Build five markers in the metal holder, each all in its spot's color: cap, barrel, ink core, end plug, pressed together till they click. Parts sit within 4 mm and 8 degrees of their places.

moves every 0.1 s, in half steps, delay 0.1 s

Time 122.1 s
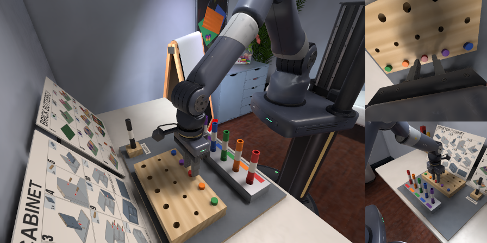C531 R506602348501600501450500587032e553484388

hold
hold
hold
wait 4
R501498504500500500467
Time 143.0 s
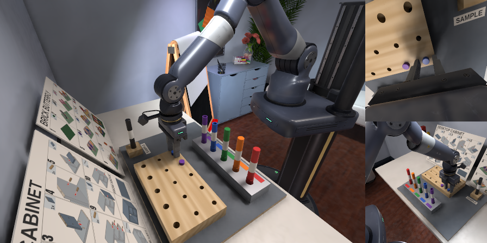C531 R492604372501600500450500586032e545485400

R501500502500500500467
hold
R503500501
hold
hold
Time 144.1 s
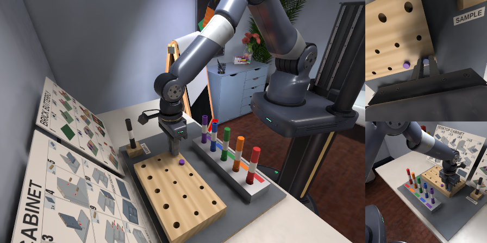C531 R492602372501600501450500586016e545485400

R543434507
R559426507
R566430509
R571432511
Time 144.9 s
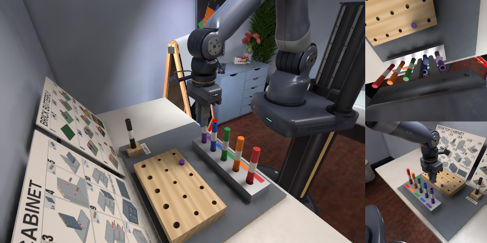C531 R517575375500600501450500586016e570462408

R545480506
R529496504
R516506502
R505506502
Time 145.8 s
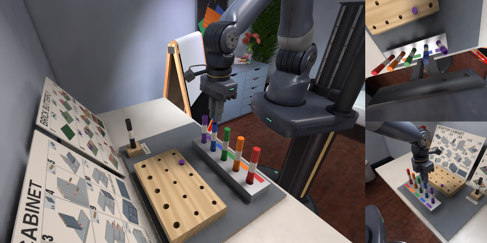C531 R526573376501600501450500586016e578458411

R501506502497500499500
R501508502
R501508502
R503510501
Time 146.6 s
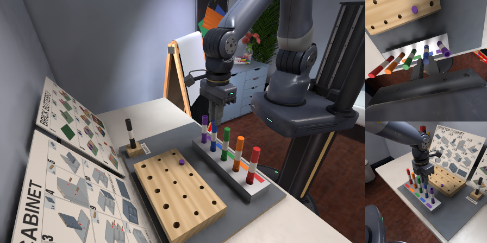C531 R526576376501600499450501586016e576459410

hold
R503506503
R503494503
R501490502
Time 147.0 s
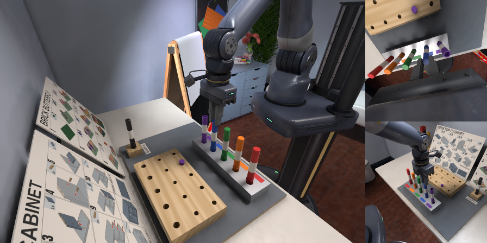C531 R526577376501600499450501586016e576459410

hold
R501494502
hold
hold
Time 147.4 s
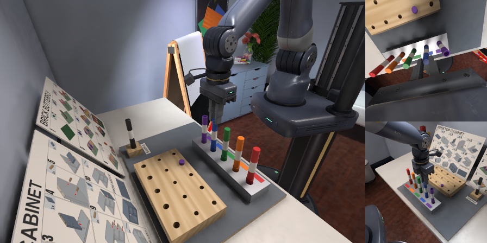C531 R526575376501600500450501586016e576458411

hold
R501504502
R501508502500500500516
R501506502
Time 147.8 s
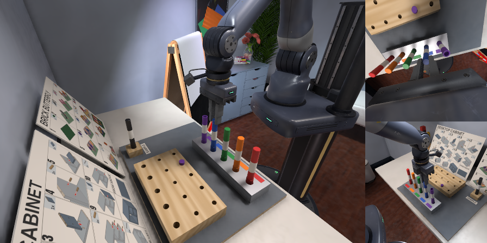C531 R526576376501600500450501586017e576458411

hold
hold
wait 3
R490504495
R473510487
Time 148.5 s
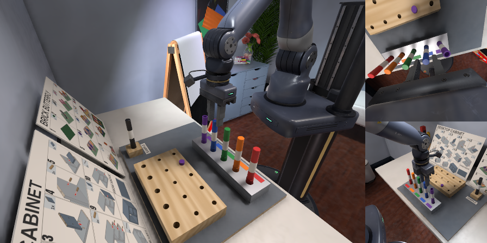C531 R526577376501600500450501586032e576459410

R454526475
R440542467501500502500
R434556463
R434560461
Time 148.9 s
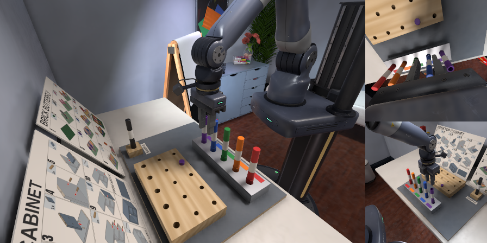C531 R517582371501600500450500586032e567465405

R438562466500500500500
R445560470
R459552477
R470542484
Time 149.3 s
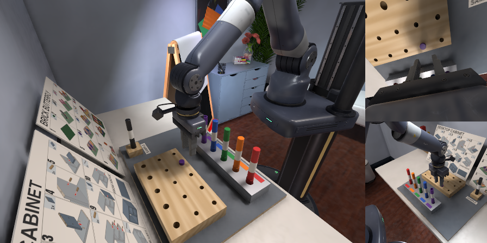C531 R503596363501600501450500586032e553478396

R484530491
R495518498
hold
R501500502
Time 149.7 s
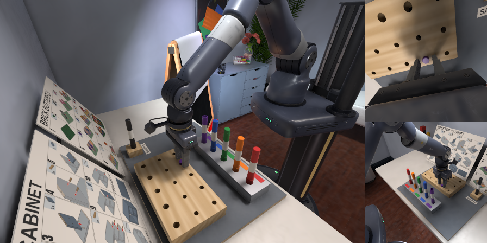C531 R499603360501600501450500586032e549485393

hold
hold
R501498502500500500467
R500500500
hold
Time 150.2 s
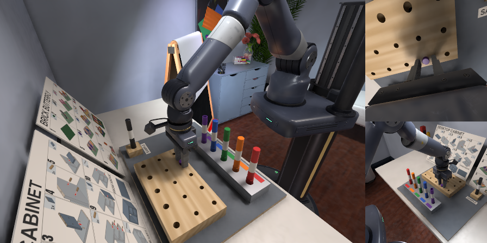C531 R499604360501600501450500586025e548485393

hold
R503498501
hold
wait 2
R501484504
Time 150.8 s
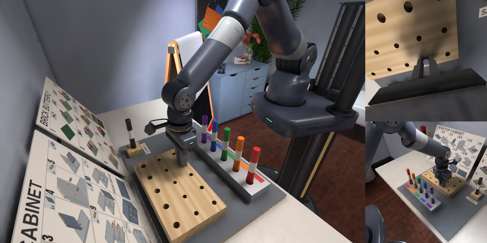C531 R499604360501600501450500586016e548485393

R502468506
R513446516
R525430531
R533424547
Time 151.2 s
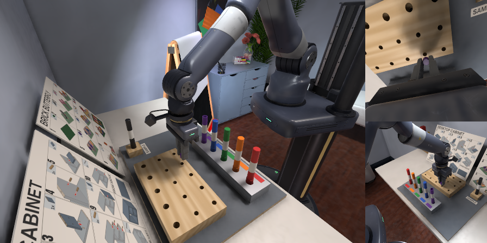C531 R500596362501600500450500586016e551481395

R539428556
R545432562
R548438563
R545448562
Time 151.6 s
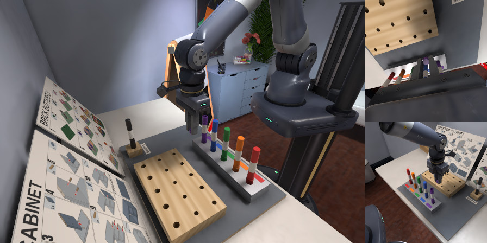C531 R509580374501600500450500586016e562467405

R542456559
R537470550
R529482540
R518496525
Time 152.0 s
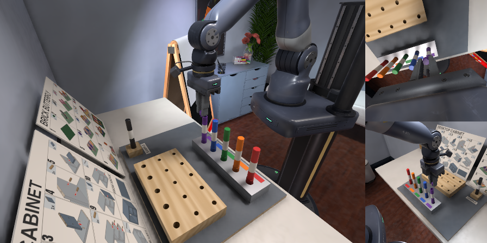C531 R517572385501600500450500586016e573459414

R510506513
R504508505
R501504502
hold
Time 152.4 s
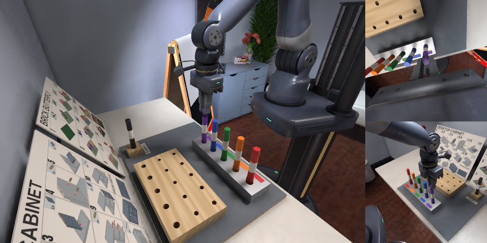C531 R519573388501600500450500586016e575458416

hold
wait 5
R499504498
R498508494497500499500
R499510496
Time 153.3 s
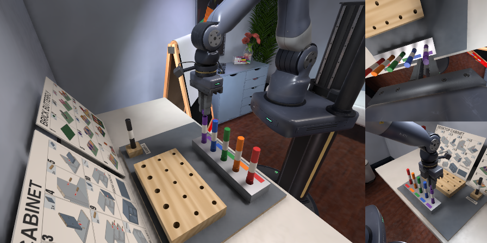C531 R519574387501600500450500586016e574458416

R500508500
R501510502
R501516502
R503526503
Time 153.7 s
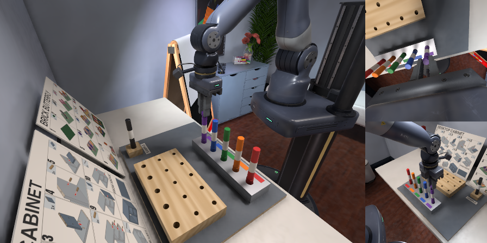C531 R518575387501600499450501586016e573458415

R503534503
R504534505
hold
R503504503
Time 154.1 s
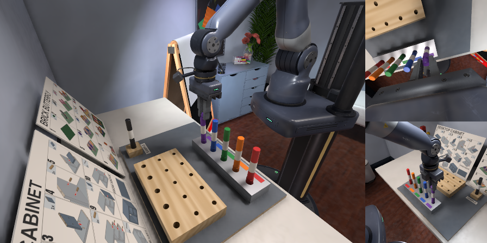C531 R518578387501600499450501586017e572459414

R503490503
R503488503
R501490502
hold
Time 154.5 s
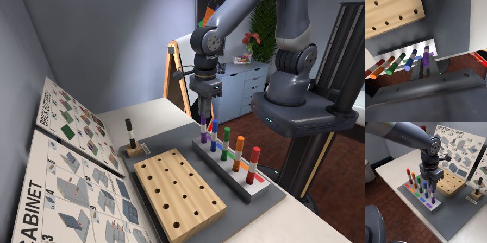C531 R519576387501600499450501586017e573459415

hold
hold
R503498503508500488500
R505498502514500475500
R503500503516500470500
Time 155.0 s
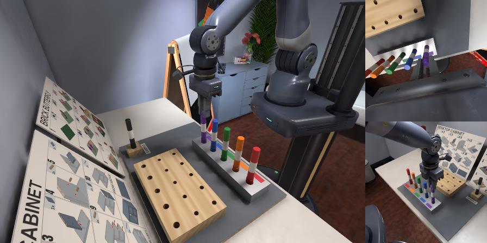C531 R519576387505600502450501586017e571459414

R503500503517500468500
R505498502517500468500
R505498502515500473500
R503498503509500484500
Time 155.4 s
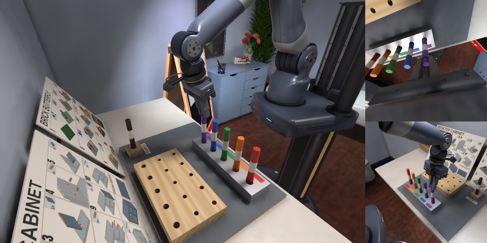C531 R519575387528595515450501587017e562466409

hold
hold
R501498504500500500500
hold
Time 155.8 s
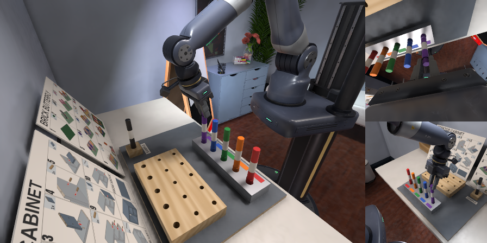C531 R519575387535592519450501587017e559469407

R501498502
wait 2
R503500501
R503502503
R503506503
R501508504
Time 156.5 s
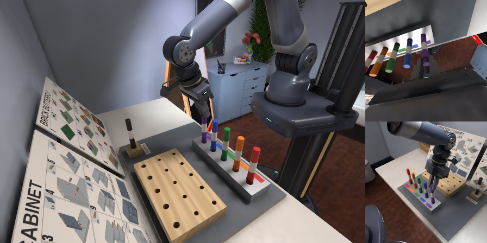C531 R520576387535592519450501587017e559469407

R501508502
R501506502
R503506501
hold
hold
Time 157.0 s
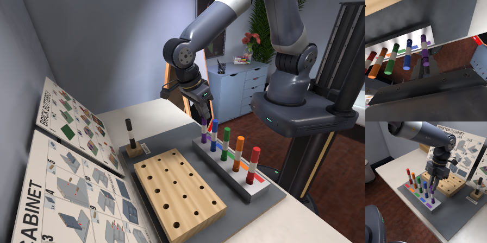C531 R520577387535592519450501587017e558470407

R501506502498498501515
hold
R503506503
hold
hold
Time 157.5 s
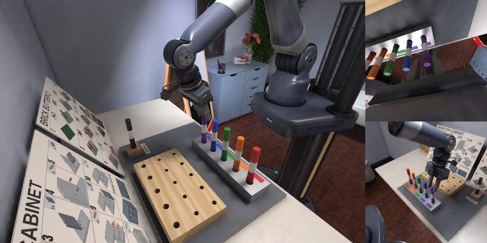C531 R520578388534592519449501586032e558470407

hold
hold
R496488500499502503500
R492480497498502505500
R495482498491500516500
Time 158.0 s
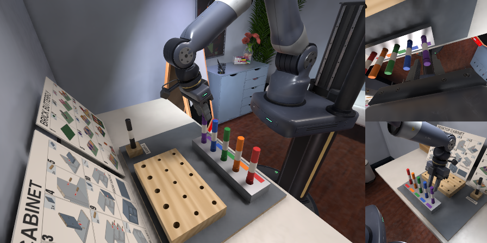C531 R519576387533593518450501587032e558469407

R498492501487500527500
R501498504484500530500
R503502503484500530500
R503502501485500527500
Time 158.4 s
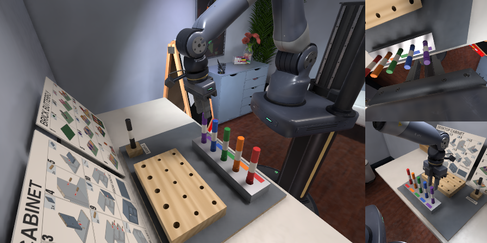C531 R518575387515598508450501586032e566463411

R500502500486500525500
R501502502491500516500
hold
hold
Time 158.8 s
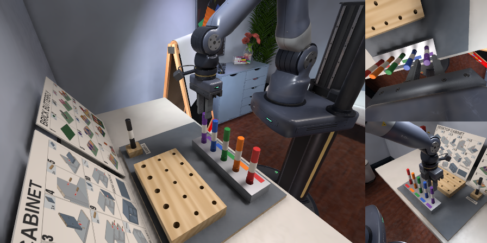C531 R519576387500600500450500586032e573459415

hold
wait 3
R504502505500500500468
R507502506
hold
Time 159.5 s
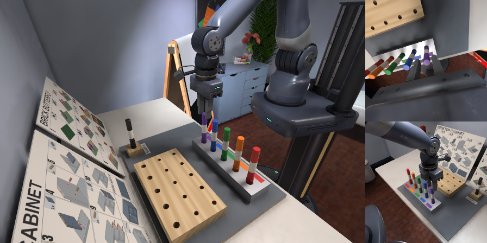C531 R519576387501600500450500586026e573459415

R501500504
hold
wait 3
R501510502
R503518501
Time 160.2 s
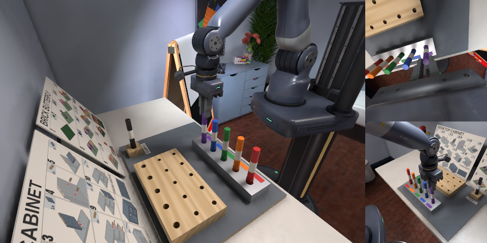C531 R519577388500600500450500586016e573458415

R503522501
hold
R503506503
R503494503
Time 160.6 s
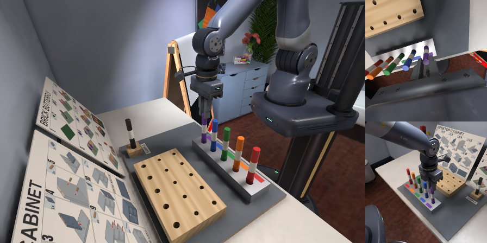C531 R519577388500600500450500586016e573459415

R503490503
hold
R501496502
hold
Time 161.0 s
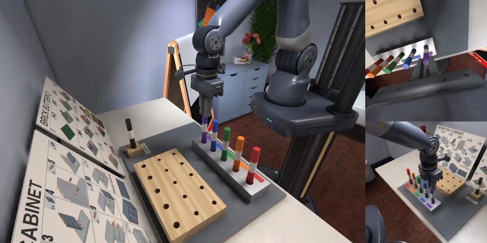C531 R519576388500600500450500586016e574458415

hold
hold
R501502502501500497500
R503506501501500497516
R503506501501500497500
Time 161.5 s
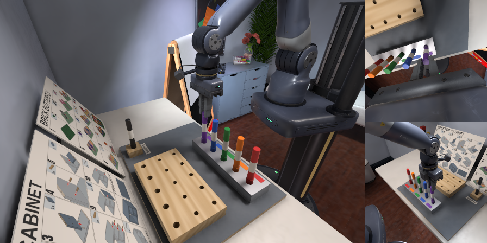C531 R519576388501600500450500586016e573458415

hold
hold
hold
hold
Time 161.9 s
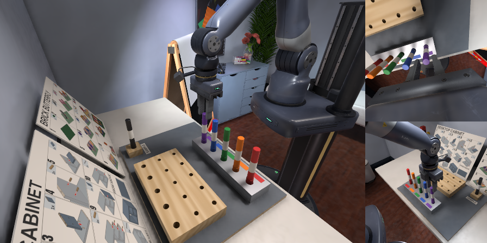C531 R519577388502600501450500586032e572459415

R501486502499500503513
R503470501
R517446500
R530430499
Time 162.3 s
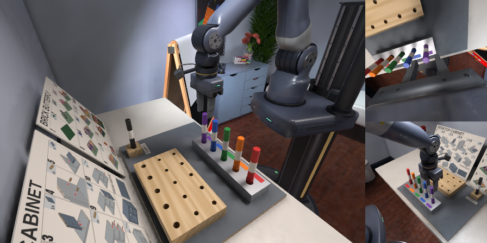C531 R520574388501600501450500586045e575458416

R540428499
R547436499
R547456499
R542474499
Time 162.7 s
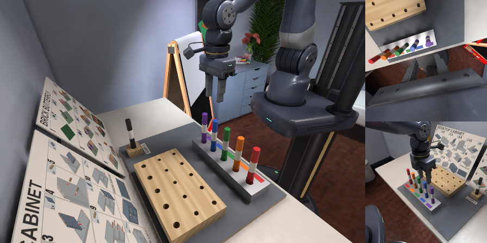C531 R528559387501600501450500586045e588452421

R527494498
R513506499
hold
R501502502
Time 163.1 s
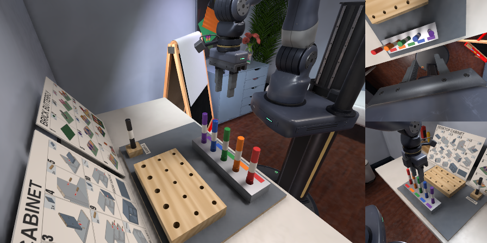C531 R534557387501600501450500586045e593451423

R501500502
hold
hold
hold
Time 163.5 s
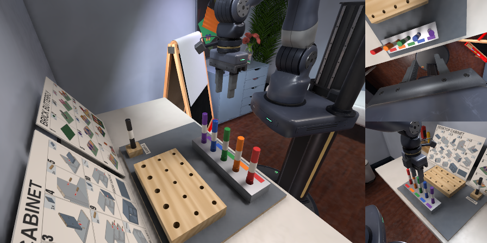C531 R534557387501600501450500586045e593451423

hold
hold
hold
hold
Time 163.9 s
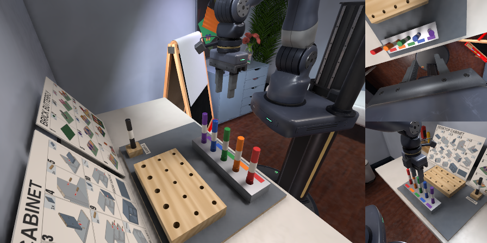C531 R534557387501600501450500586045e593451423

done
